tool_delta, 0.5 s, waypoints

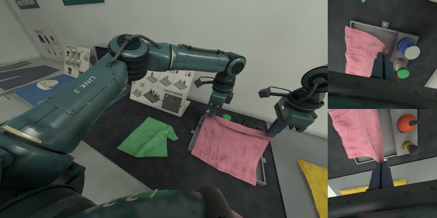R 389 318 250, 0 100 0, 50 0 87, 2. L 206 319 353, -1 100 0, 50 0 87, 2. Base. Camera 476, 0 64 77, 100 0 0

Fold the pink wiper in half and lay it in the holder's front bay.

R500539540499499500499 L500539541499500500499 B500500500
